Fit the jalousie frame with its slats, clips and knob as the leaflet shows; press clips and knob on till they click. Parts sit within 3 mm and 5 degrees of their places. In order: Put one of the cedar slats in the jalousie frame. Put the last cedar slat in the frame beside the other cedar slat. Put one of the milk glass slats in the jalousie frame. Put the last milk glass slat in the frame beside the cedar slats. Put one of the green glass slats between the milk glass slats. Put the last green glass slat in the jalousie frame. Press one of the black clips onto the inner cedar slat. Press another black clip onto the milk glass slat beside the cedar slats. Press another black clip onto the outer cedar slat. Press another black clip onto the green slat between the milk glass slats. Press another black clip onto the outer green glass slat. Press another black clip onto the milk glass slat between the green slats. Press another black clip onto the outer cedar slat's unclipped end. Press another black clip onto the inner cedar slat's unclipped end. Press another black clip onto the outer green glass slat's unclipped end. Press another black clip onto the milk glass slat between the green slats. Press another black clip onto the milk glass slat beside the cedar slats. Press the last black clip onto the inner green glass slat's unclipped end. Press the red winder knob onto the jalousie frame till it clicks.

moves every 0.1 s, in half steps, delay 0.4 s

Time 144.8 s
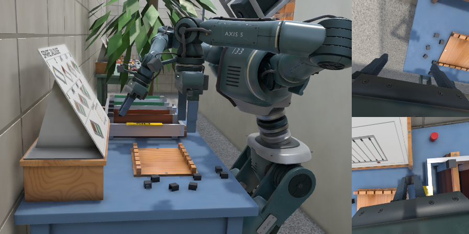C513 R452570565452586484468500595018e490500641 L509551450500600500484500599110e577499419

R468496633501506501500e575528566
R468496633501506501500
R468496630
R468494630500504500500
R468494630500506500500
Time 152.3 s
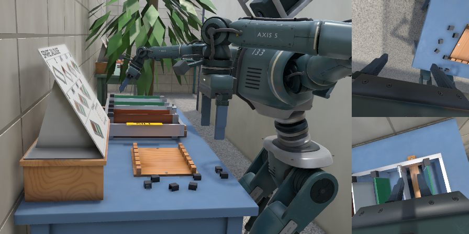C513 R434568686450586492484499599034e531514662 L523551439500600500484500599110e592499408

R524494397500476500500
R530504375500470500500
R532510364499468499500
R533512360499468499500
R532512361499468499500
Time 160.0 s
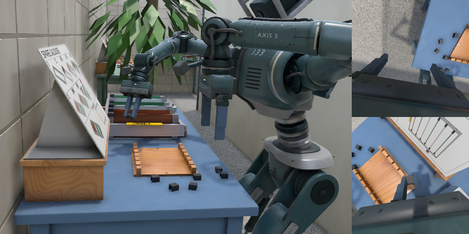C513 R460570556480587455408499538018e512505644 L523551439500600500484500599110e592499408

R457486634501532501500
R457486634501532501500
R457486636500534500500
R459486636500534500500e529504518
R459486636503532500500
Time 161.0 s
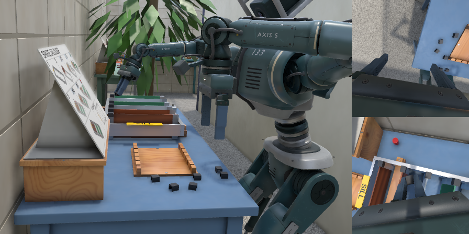C513 R439563625458587472444499583018e533510663 L523551439500600500484500599110e592499408

R462510625501530501500
R470540592501524501500
R481568556503514500500
R488562525503506500500
R496542507501502501500
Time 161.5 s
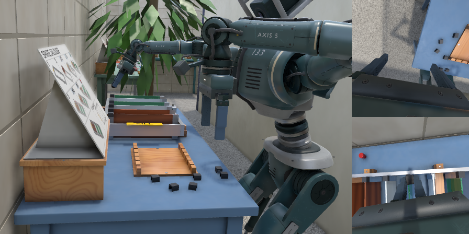C513 R428560665452587487474500596018e527511659 L523551439500600500484500599110e592499408

R500518500
R501506499
R499500499
hold
hold
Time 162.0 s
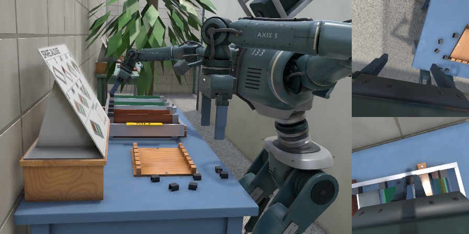C513 R424573676451587492483499599018e522516656 L523551439500600500484500599110e592499408

R500506500
R500514500499502499500
R500518500
R500518500
R501520499
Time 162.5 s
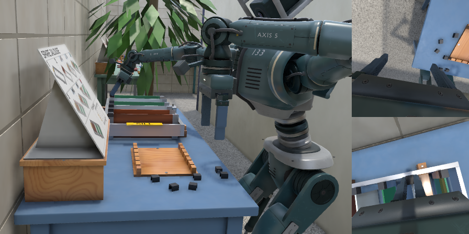C513 R424573676450587492483499599018e522517656 L523551439500600500484500599110e592499408

R501524499
R501524501
R500520500
R500522500
hold
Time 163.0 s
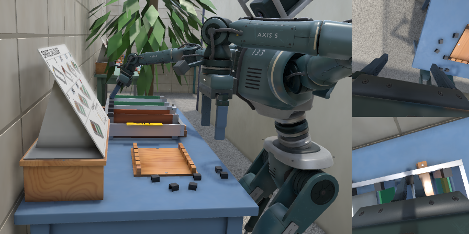C513 R424578676451587492484500599018e521519655 L523551439500600500484500599110e592499408

hold
R500522500
R500524500
R500526500
hold
hold
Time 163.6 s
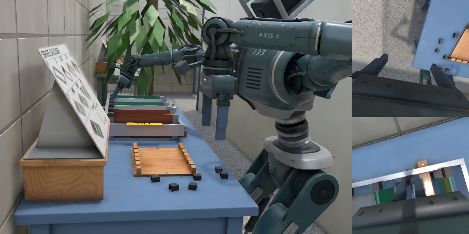C513 R424579676449586492484500599018e521519656 L524551439499600500484500599110e592499408

R500514500
R500502500500500497500
R500498500
R499496499
R499494499
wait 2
R500498500500500500510
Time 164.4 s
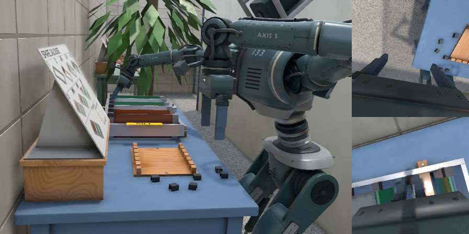C513 R424579676451587492484500599018e521519656 L523551439500600500484500599110e592499408

R500500500500500500516
hold
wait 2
R500498500
R500486500
R500466497
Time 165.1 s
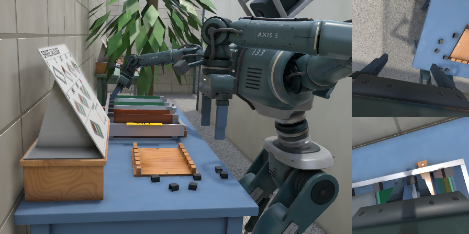C513 R424578676451587492484500599034e521519655 L523551439500600500484500599110e592499408

R506442487
R511426470501498499494
R523436437501498496500
R534460401501496493500e538468524
R543486379501496490500e536478520
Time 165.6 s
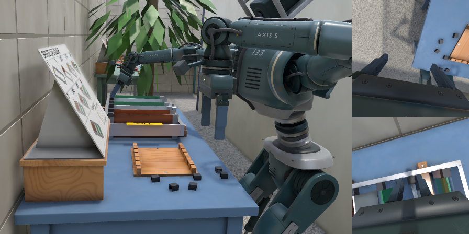C513 R424574676451587492484500599034e522517656 L523551439500600500484500599110e592499408

R545504371501496487500e523486510
R548516370501496487500e506492503
R546516369502496489500e494488495
R548516368502496489500e482484487
R546514366499496489500e476480481
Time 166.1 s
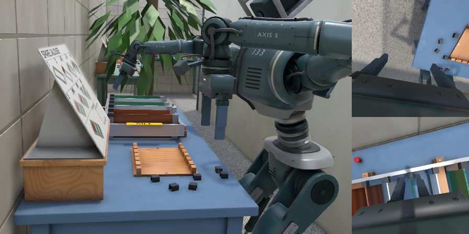C513 R432562653455589492482499598028e531509662 L523551439500600500484500599110e592499408

R545514371499496489500
R546514369502496489500
R546514369502496489500
R545514371502496489500e447474446
R546514369502496489500e443470435
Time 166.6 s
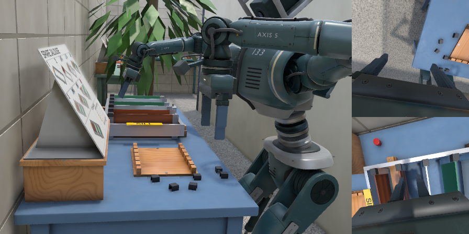C513 R444566618465593493478499598028e529506660 L523551439500600500484500599110e592499408

R548514370502496489500e441476425
R547512372502496489500e444480416
R544512372502496489500e446482408
R545512371501496490500e449488399
R545514371501496490500e456494394
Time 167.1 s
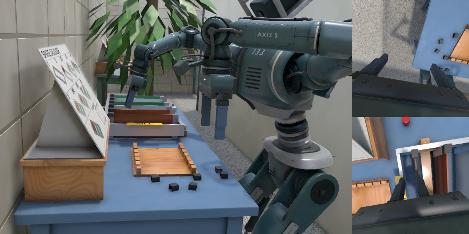C513 R458570579475597495475499597028e513498642 L523551439500600499484500599110e592499408

R545512371501496490500
R546512369502496489500
R545510371502496489500
R544512372502496491500
R545512371502496491500
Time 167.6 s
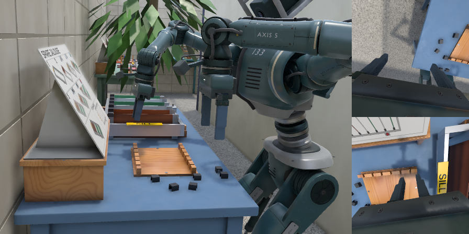C513 R469573548484599496472499596028e502495621 L523551439500600499484501599110e592499408

R545514371502496491500
R545516371501496490500
R543524376501496490500
R531546409501498493500
R520564442501498496500
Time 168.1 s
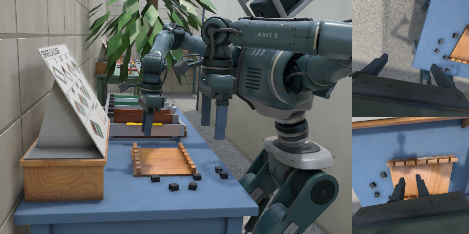C513 R481576513493600499468499595028e497499588 L523551439500600499484501599110e592499408

R507558474
R501540490
R497518500
hold
hold
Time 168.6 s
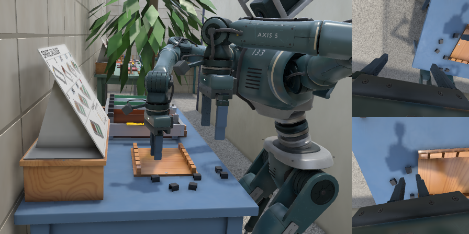C513 R490589488501600501466499594028e503514559 L523551439500600499484500599110e592499408

R500500500
R500502500
R500514500
R500528500499500501500
R503542500
R503552500
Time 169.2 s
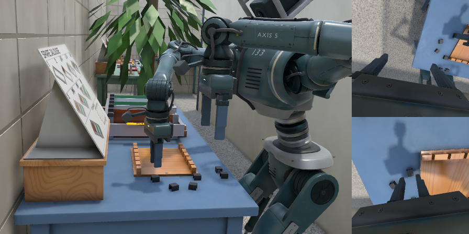C513 R490591488500600501466500594028e503515559 L523551439500600500484500599110e592499408

R500546500
R500532500500500500472
R500514500
hold
hold
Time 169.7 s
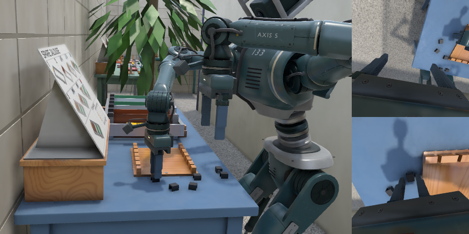C513 R490602488500600500466500594028e504521557 L523551439500600500484500599110e592499408

hold
hold
R500488500
R500472503e496474504
R501452517
R503438538500502500500
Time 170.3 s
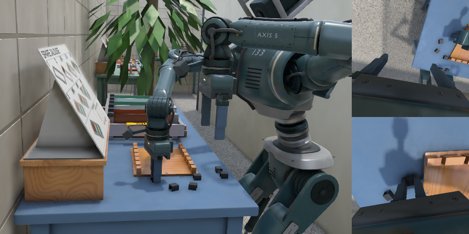C513 R490604488500600500466500594018e504522557 L523551439500600500484500599110e592499408

R509442573500504500500
R515456606500504500500
R516468625501506499500
R516474631501506499500
R517476629501506499500
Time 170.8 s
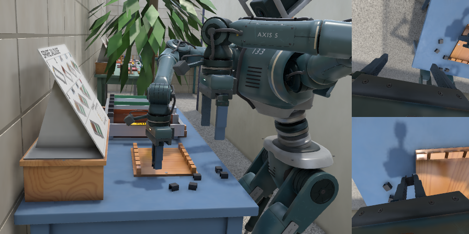C513 R491591496499600500467500594018e499511567 L523551439500600500484500599110e592499408

R517476629501506499500e508460619
R517478632501508499500e520464621
R517476632501508499500
R517476629501506499500
R517478629501506499500
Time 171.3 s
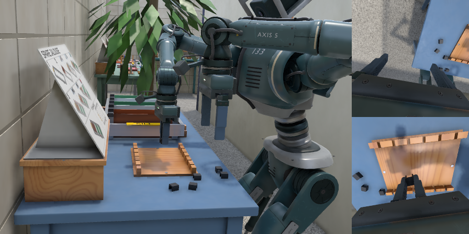C513 R495584527499600499471501596018e496500593 L523551439500600500484500599110e592499408

R516478631501506499500
R517476629501506499500
R517476627503506500500e592534627
R516478625503506500500e605558623
R514482613e602564599
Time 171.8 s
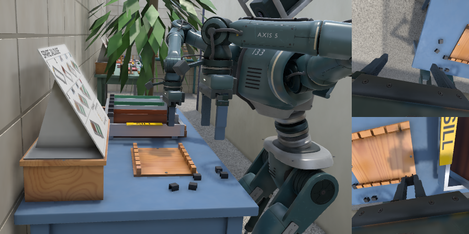C513 R500577565499600499478501598018e509494635 L523551439500600500484500599110e592499408

R511488592501504499500e590556571
R505502556
R503516530
R501516511
hold
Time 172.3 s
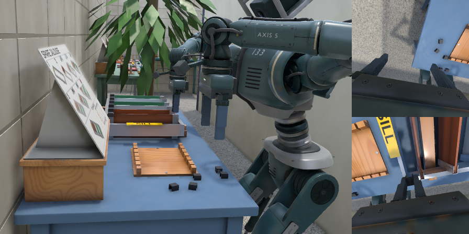C513 R504572595499600499483501598018e535507663 L523551439500600500484500599110e592499408

R500500500
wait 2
R500508500
R499514501
R499518501
R500520500
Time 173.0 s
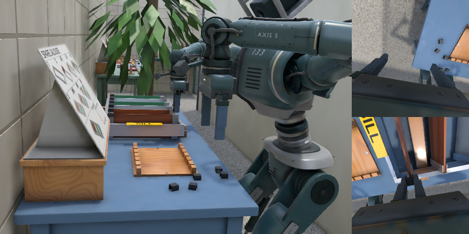C513 R504574599499600500483500599018e538510665 L523551439500600500484500599110e592499408

R500522500
R500524500e496512499
R500522500e496512499
R500522500500502500500e496508499
R500524500
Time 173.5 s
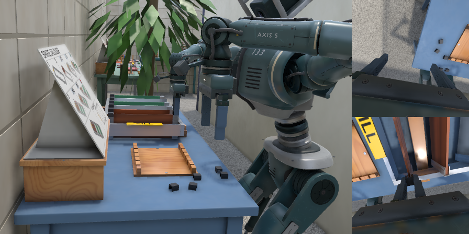C513 R504578599499600500483500599018e537511665 L523551439500600500484500599110e592499408

hold
hold
hold
R500510500
R500502500500500500500
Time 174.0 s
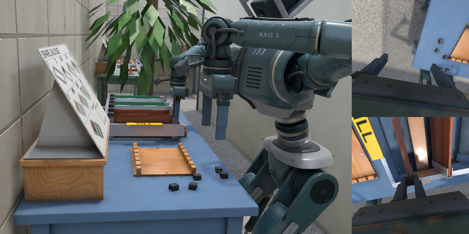C513 R504580599499600501484499599018e537512665 L524551439499600500484500599110e592499408

R500498500
R500494500
hold
hold
R500496500500500500510
R500500500500500500516
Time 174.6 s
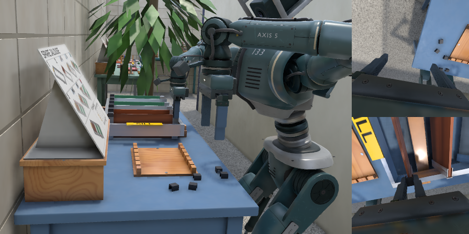C513 R504580599499600500484499599018e537512665 L523551439500600500484500599110e592499408

hold
hold
hold
R500498500
R500486500
R500470497
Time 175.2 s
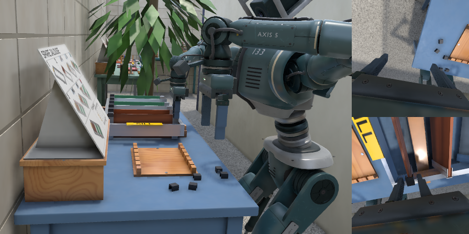C513 R504580599499600500484500599034e537512665 L523551439500600500484500599110e592499408

R502450491501500499500
R509436478501500499494
R522446447501502496500
R532468415501502493500e425444440
R538500394501500490500e404444415
R540522388501502490500e399458397
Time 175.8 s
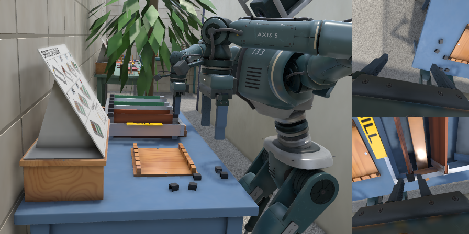C513 R504572598499600501484499599034e536510665 L523551439500600500484500599110e592499408

R544534386501502490500e400476381
R544536383501502490500e408486370
R541536383500502492500e423498368
R541536383500502492500e437508364
R543536385498502490500e453518362
